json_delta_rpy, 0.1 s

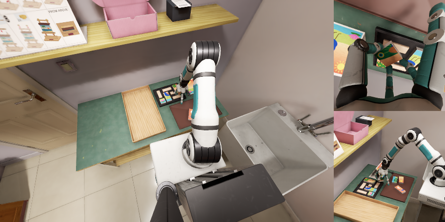R 632 -150 100, 24 -6 -97, 53 84 8, 55, tips 0 -37 146, 107 -34 134, 21 29 146, -20 28 146, -107 -34 134. Base. Camera 7 168 938, 48 -14 -87, -27 -96 0

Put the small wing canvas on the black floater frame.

{"arm": {"position": {"x": 12.2, "y": 8.9, "z": -2.3}, "rotation": {"roll": 2.4, "pitch": 1.3, "yaw": -7.3}, "grip": 0.33}}
